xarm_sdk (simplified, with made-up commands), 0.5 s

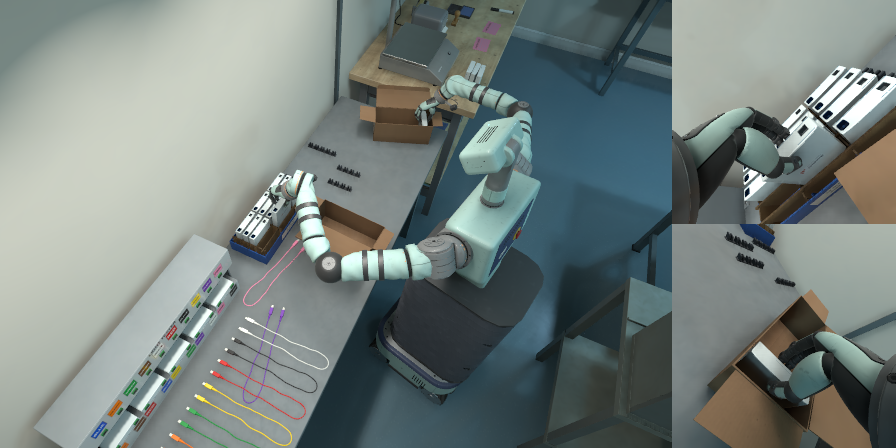R 522 -475 95, -2 -1 -100, 80 59 -3, 18, tips 12 23 104, 20 53 105, 5 54 105. L 639 298 149, 2 -1 -100, -97 -23 -2, 18, tips 13 -23 104, 20 -53 105, 6 -53 105. Base. Camera -84 922 1348, 35 -46 -81, -77 -64 3
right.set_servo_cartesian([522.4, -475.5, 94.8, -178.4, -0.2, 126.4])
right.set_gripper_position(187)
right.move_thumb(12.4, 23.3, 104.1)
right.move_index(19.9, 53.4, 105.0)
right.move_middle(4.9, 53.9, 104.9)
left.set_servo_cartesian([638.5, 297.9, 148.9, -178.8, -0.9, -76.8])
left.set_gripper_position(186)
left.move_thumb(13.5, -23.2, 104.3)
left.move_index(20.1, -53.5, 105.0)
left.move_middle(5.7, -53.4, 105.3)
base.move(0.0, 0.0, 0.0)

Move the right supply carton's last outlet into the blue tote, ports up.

right.set_servo_cartesian([523.3, -475.3, 117.2, -178.4, -0.2, 126.5])
right.set_gripper_position(32)
right.move_thumb(13.8, 37.0, 100.4)
right.move_index(18.9, 45.9, 102.5)
right.move_middle(4.7, 48.0, 102.8)
left.set_servo_cartesian([640.7, 296.6, 134.6, -180.7, 0.4, -77.0])
left.set_gripper_position(28)
left.move_thumb(14.6, -38.0, 99.5)
left.move_index(18.9, -45.8, 102.4)
left.move_middle(5.0, -46.1, 102.3)
base.move(-0.1, 0.0, 0.0)
